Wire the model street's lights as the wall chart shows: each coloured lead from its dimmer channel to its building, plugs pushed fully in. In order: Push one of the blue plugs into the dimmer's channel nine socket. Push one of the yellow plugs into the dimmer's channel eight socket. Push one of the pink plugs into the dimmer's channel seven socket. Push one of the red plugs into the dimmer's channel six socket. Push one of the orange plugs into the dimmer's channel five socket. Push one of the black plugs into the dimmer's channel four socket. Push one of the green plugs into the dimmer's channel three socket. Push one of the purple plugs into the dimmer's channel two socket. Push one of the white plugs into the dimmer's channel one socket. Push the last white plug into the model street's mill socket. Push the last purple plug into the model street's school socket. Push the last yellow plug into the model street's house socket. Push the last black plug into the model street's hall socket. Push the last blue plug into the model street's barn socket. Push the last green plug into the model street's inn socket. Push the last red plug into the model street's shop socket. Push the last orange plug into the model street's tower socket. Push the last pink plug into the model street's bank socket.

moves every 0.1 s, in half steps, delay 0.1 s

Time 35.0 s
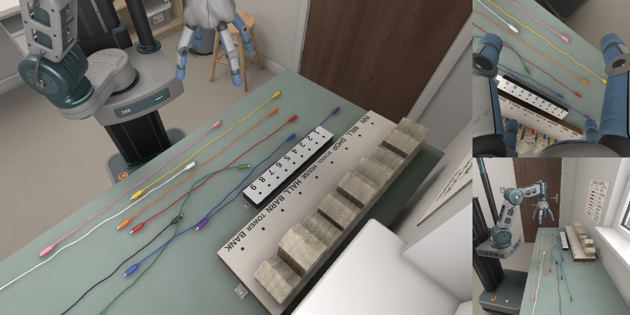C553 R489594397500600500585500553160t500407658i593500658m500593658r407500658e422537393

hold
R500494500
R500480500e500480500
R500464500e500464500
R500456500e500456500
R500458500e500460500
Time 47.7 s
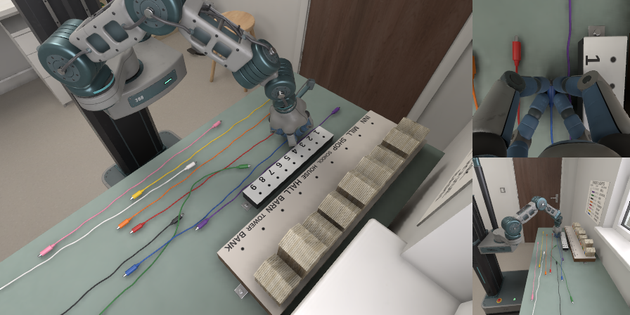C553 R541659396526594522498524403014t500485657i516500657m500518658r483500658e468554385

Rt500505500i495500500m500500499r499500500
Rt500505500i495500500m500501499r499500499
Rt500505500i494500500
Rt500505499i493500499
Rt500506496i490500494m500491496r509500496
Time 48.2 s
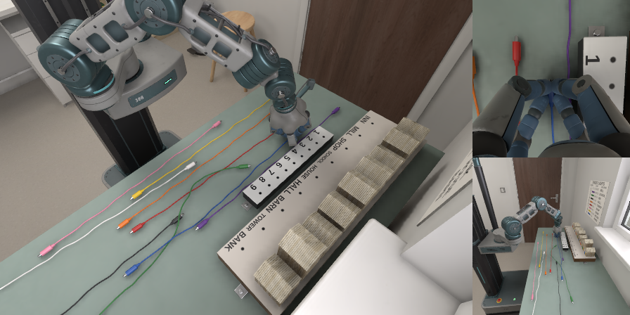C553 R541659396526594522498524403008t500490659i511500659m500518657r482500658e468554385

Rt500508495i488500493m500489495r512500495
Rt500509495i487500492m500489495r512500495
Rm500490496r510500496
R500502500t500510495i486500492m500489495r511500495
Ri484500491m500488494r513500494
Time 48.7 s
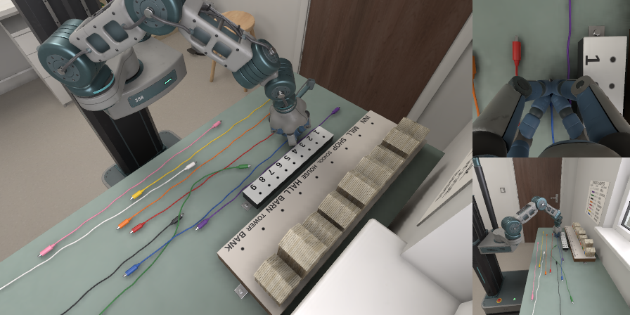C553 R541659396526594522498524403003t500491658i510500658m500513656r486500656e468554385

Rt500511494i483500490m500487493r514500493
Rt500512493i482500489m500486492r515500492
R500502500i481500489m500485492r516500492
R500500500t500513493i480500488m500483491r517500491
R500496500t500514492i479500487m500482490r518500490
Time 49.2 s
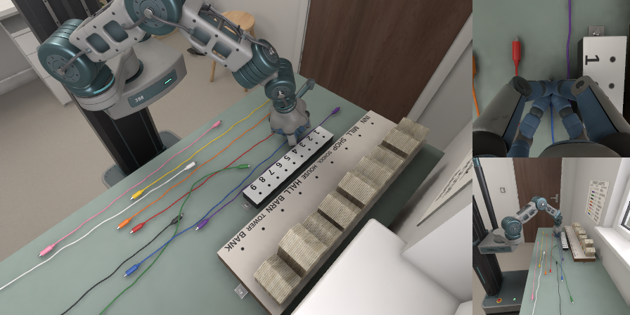C553 R541659396526594522498524403003t500492657i510500658m500513656r486500657e468554385

R500490500i478500486m500481489r519500489
R500480500i479500487m500483490r518500490
R500474500t500511494i483500490m500486492r514500492
R500472500
R500472500
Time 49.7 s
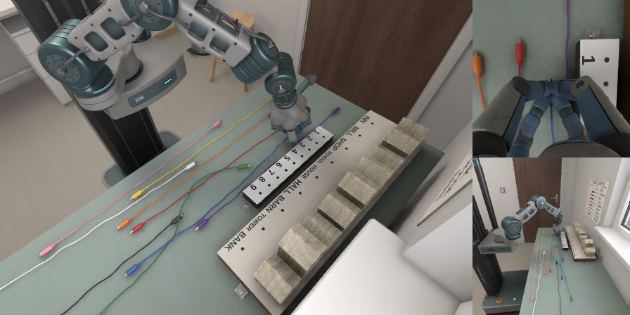C553 R541654396526594522498524403002t500492657i510500658m500513656r487500657e466551385

R500482500
hold
hold
hold
hold
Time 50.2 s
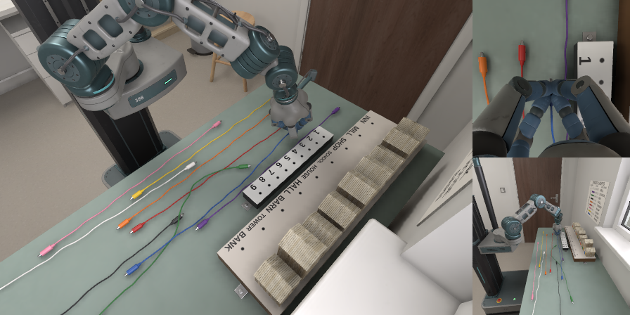C553 R541652396526594522498524403002t500492657i510500658m500513656r487500656e466550385

hold
hold
hold
hold
hold
R500482500497500494500
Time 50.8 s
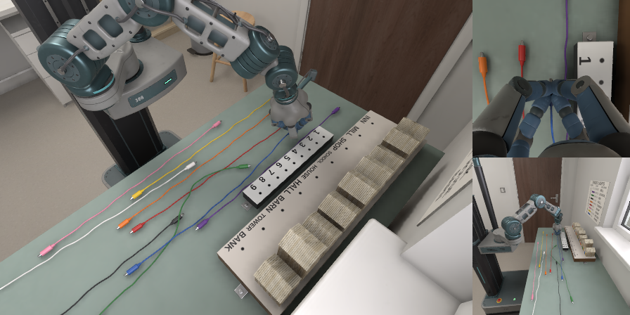C553 R541652396526594522498524403003t500492657i510500658m500513656r487500656e466550385

R494464500492502488500
R478456496487506482500
R464456492484506479500t500512493i481500488m500484491r515500491
R462462494480508475500t500511494i483500490m500486493r514500493
R477474502478508472500
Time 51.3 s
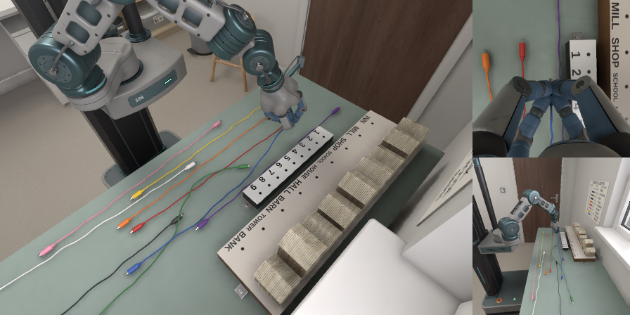C553 R536641394543590509496512401002t500492657i510500658m500513657r487500656e451539390

R516490518476508473500t500512493i481500488m500484491r515500491
R551502530477508477500t500515492i478500486m500481489r519500489
R559506533481506482500t500517490i475500483m500478486r522500486e530524546
R541502525488504487500t500519488i471500480m500474483r526500483
R516500509t500521486i468500477m500471480r529500480
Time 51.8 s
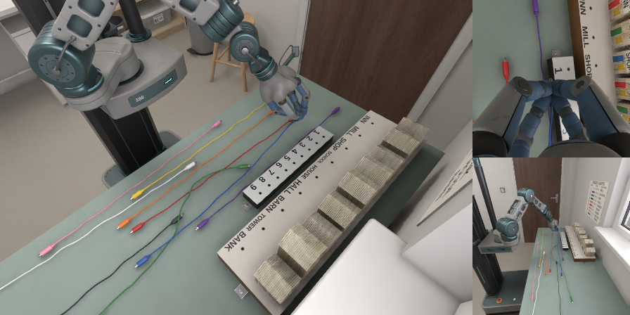C553 R545640399559580492491496400002t500492657i510500658m500513657r487500656e452541401

Rt500518489i472500481m500475484r525500484
Rt500512493i480500488m500483490r516500490
Rt500510494i483500490m500486492r514500492
Rt500512493i480500488m500484491r516500491
R504500502499502499500t500515491i477500485m500480488r520500488
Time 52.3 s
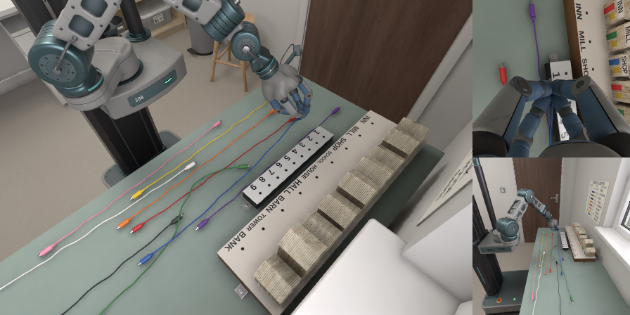C553 R546640400560579491491496401002t500492657i510500658m500513657r487500657e452541401

R505500503t500518489i473500482m500476485r524500485
Rt500520487i470500479m500474482r527500482
Rt500521486i468500476m500471479r529500480
Rt500522485i466500474m500469478r531500478
Rt500519487i470500478m500472481r528500481
Rt500513492i478500486m500480488r520500488
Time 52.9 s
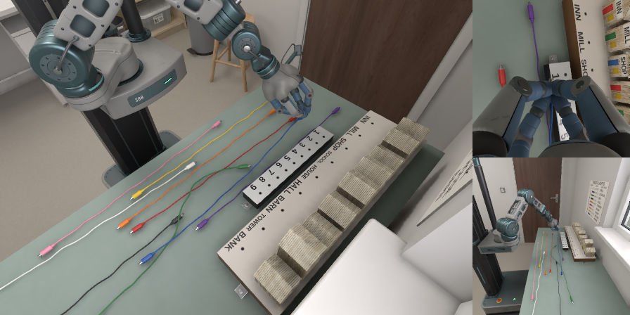C553 R546640400560579490490495401001t500493657i509500658m500513657r487500657e453541402

R503500500t500507496i487500492m500489494r511500494
R507500502499500499500t500501499i496500498m500497499r502500499
R514500506496502496500i496500497
R515500511495502494500i496500497
Rt500502498m500497498r503500498
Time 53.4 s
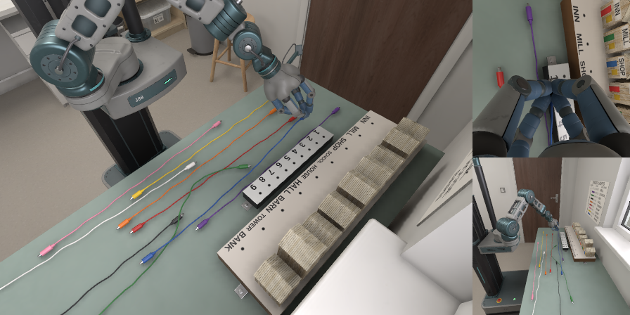C553 R548640401562578488489494401004t500491657i511500658m500513657r486500657e455542404

hold
Rr504500498
R500500500i496500498r504500499
Rt500502499
hold
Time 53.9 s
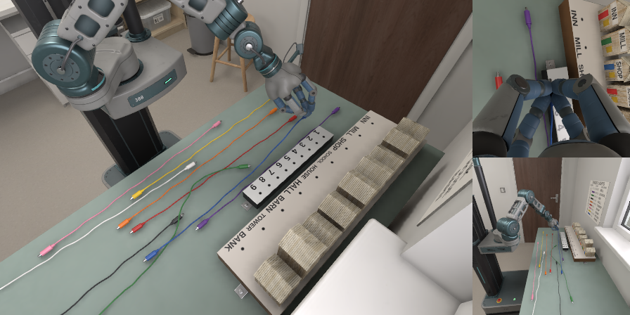C553 R549640401563577487489493401004t500490657i512500658m500514657r486500657e455542404

hold
hold
hold
hold
Rt500501499
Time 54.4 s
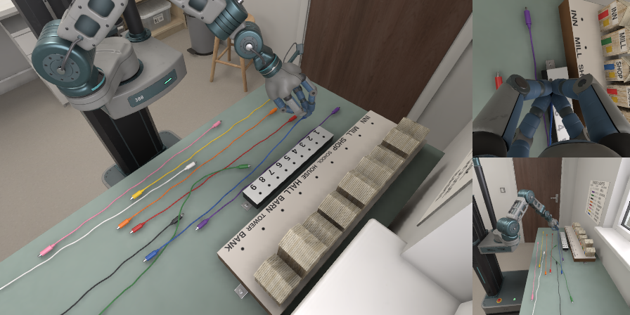C553 R549640401563577487489493401005t500490657i512500658m500514657r486500657e455542404

Ri497500498
hold
hold
hold
hold
hold
hold
hold
hold
hold
Ri497500498
hold
hold
hold
hold
hold
hold
hold
hold
hold
hold
Rt500501499
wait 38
R507516493
R512530487
R514534485
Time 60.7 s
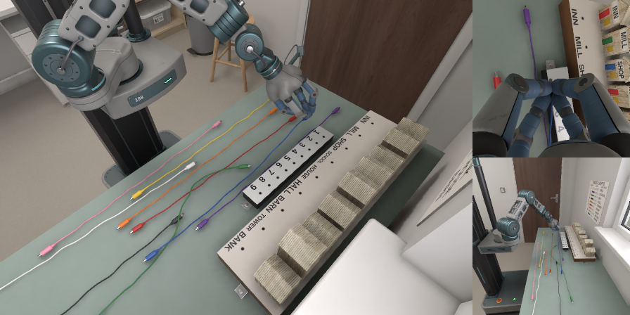C553 R550644400562577487489493401005t500490656i512500657m500514657r486500657e457545403

R511528488
R509526489
R511526488
R508520491
R505512493501498499500
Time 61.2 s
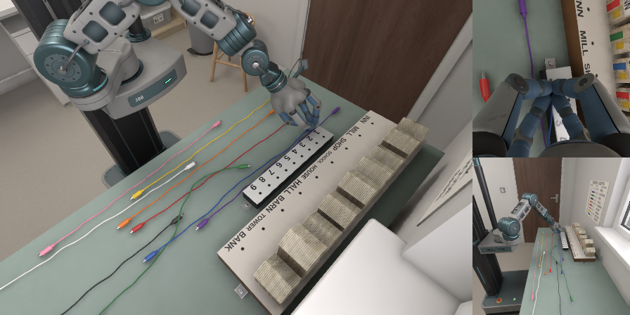C553 R553651397563577487489493401005t500490656i512500657m500514657r486500657e462549402

R502508496502496496500
R500506497502498496500i498500498
R499504499503498497500t500497500i501500499m500499499r501500499
R500504497503498497500t500491501i508500501m500503500r498500500
R500504497503496495500t500487501i511500501m500505501r495500500
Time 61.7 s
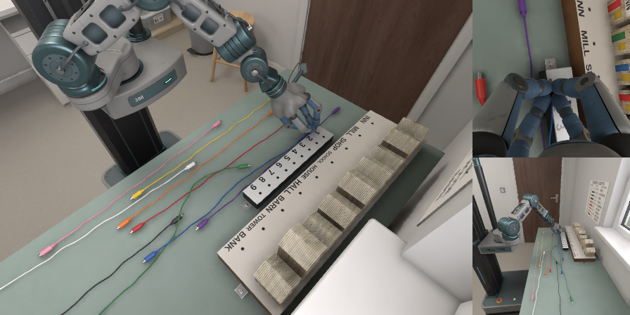C553 R554652396565575490491495401009t500486656i514500657m500514656r486500657e462551400

R500504497505494493500t500491501m500506501
R499506496508492488500t500496500i504500500r495500501
R497508494511488482500t500501500m500505501
R495510494514484480500i499500500r499500500
R493512493517484477500i498500500m500503501
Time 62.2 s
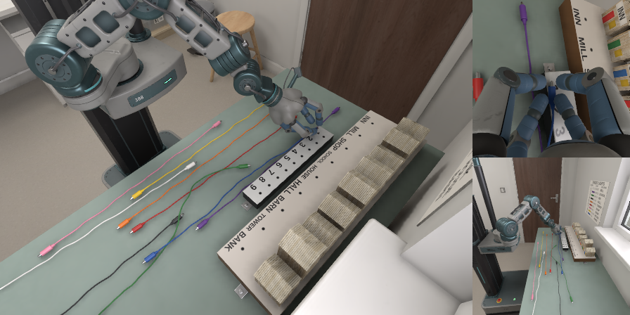C553 R554653396575566502500503400023t500478657i522500657m500520657r480500657e460553394

R493514493518484478500t500501500
R493514493518482478500
R495516494517482480500t500501500i499500500m500501501
R497510494514486480500m500500501
R497508497511490488500i499500500r501500500
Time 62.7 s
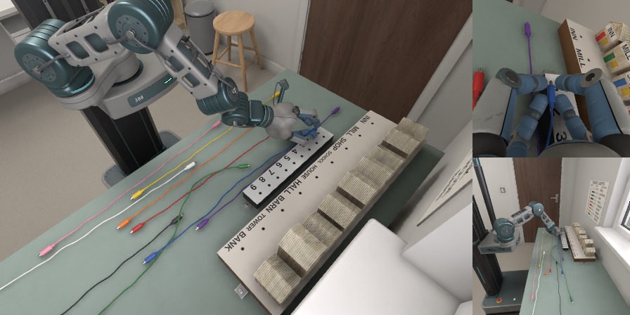C553 R553654394585548521516515402021t500480657i520500657m500520657r480500657e458564381

Rt500504500i495500500m500502501r499500500
Rm500501500
Rt500504500
Rt500503498i494500496m500492497r509500496
Rt500508495i485500491m500483492r518500491
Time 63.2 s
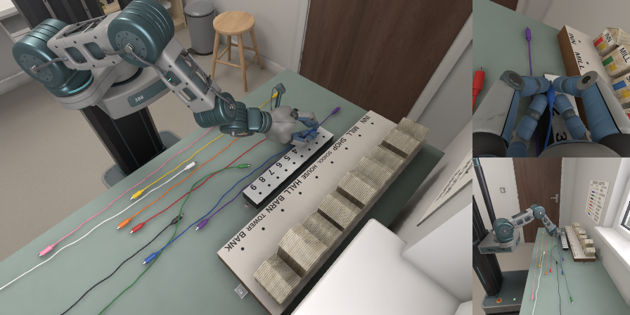C553 R553654394586545524518517403016t500485657i515500657m500519657r480500657e458566379

R498502504t500513491i478500485m500474485r527500484
Rt500515491i477500484m500471481r530500481
R499498501t500510494i483500489m500476485r526500485
R499496501t500506497i488500493m500481489r521500489
R497492503r521500488
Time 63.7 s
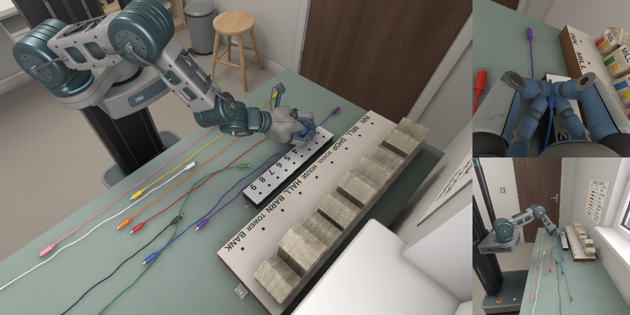C553 R553654394586546524518517403007t500489653i508500652m500515655r483500656e458566379

R497492505499502501500
R495486507497502503500
R495480510497504505500e489472521
R492476509494506508500e483462529
R492472512492506509500t500508496i486500491m500479488r523500487
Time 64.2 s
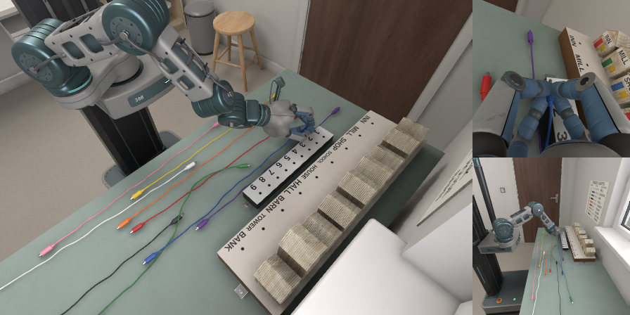C553 R551650396584550521515515402007t500489653i508500653m500515655r483500656e455559384

R492476512494508511500t500509495i485500490m500478486r525500485
R494480511495508510500t500510494i483500489m500476485r526500484
R498488507497504505500t500511492i480500486m500473482r529500481
Rt500510494i482500488m500475484r527500483
R500500500499500501500t500509495i484500489m500477485r526500484
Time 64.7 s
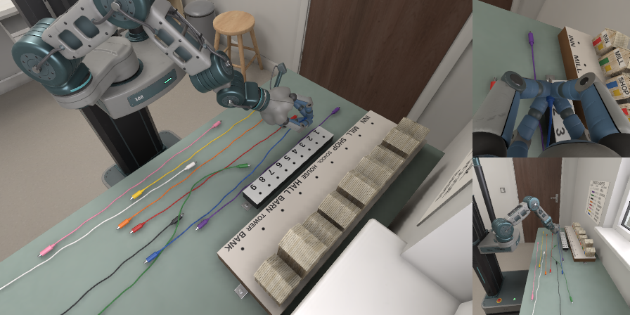C553 R550646398582556515510512401006t500489653i508500652m500515655r483500656e453552389

hold
hold
hold
R500494503498496504500
R496486504497492508500
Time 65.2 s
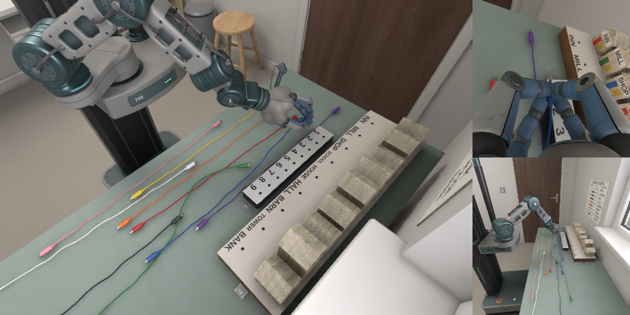C553 R550645399581557515511511401007t500489653i508500652m500515655r483500656e453551389

R491480502494486514500
R487478498492482518500
R481482488490478522500t500511493i481500486m500474483r529500481
R474488477489476523500t500512493i479500486m500473482r530500480
R473492470487476525500
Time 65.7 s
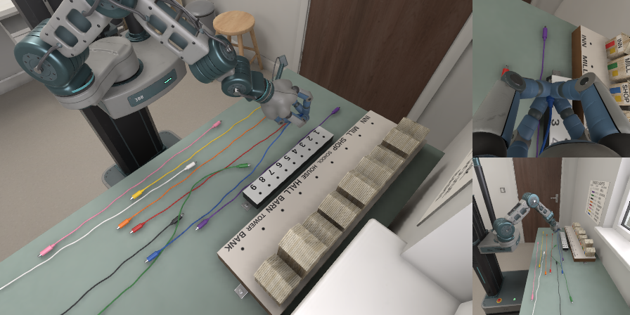C553 R545641397567571523526506404006t500489653i508500652m500515655r483500656e450545385

R474496467486476523500
R472496469485474522500
R471496467482474522500i480500485
R471496467480474520500
R472496469479476519500
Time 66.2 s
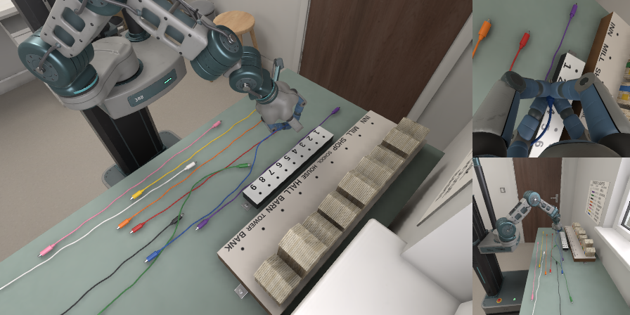C553 R536640388545586524548499412006t500489653i508500652m500515655r483500656e450542381

R472496469478476517500t500513492i479500485m500472481
R471498470478476517500
R472498469476476516500
R472496469475476514500
R471496470475476511500
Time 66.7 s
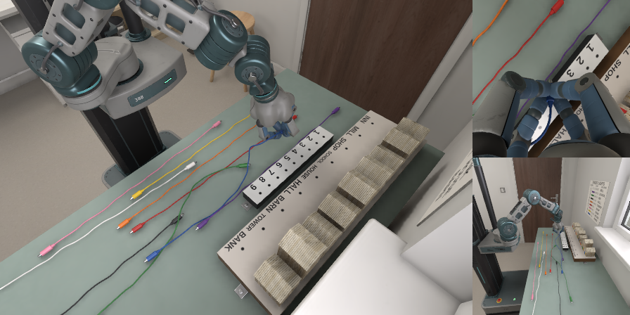C553 R528639380528595513567490426006t500490653i508500652m500515655r483500656e450540382

R471498470474474510500e488498513
R471498470473474508500
R469498471471476507500
R469498471473476506500
R469498471471476504500
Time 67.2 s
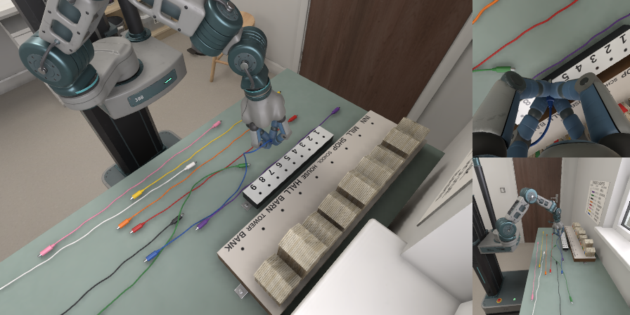C553 R520639371521598495583479448006t500490653i508500652m500515655r483500656e446537386

R469498469470476503500
R469498471472476501500
R469498471473476500500
R468498470473476497500
R469498471472476496500
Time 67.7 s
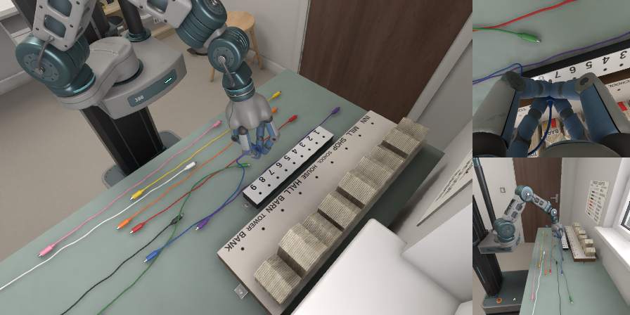C553 R511638362525594475592469476006t500490653i508500652m500515655r483500656e439534390

R469498471473476494500
R471502467474476491500
R477508462475478490500
R498520456482484495500
R519534456490490498500
